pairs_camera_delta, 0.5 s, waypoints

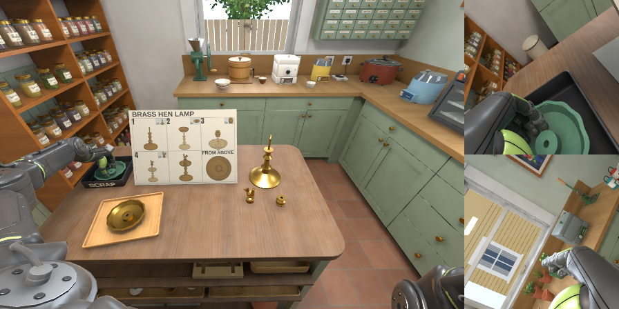R 497 7 124, 74 -49 47, 67 54 -50, 96, tips 15 -12 123, 21 106 124, 4 106 125, -13 107 122, -28 104 102. L -526 69 811, -1 79 61, 17 61 -78, 36, tips 14 -22 124, 21 -72 125, 4 -73 125, -12 -68 122, -28 -70 110. Base. Head 27 38. Camera 1437, 0 -79 -61

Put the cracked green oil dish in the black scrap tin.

R: position x=-1 y=-1 z=+1 rotation rx=+0.1 ry=+0.0 rz=+0.0 | L: position x=+0 y=-12 z=-10 rotation rx=-0.2 ry=+0.1 rz=+0.1 grip=+18 thumb thumb_x=+2 thumb_y=+10 thumb_z=+0 index index_x=-1 index_y=-11 index_z=+0 middle middle_x=+0 middle_y=-5 middle_z=+0 ring ring_x=+0 ring_y=-10 ring_z=+0 little little_x=+0 little_y=-9 little_z=+0 | base forward=+0 left=+0 turn_left=+0.0 | head pan=+0.0 tilt=+0.1
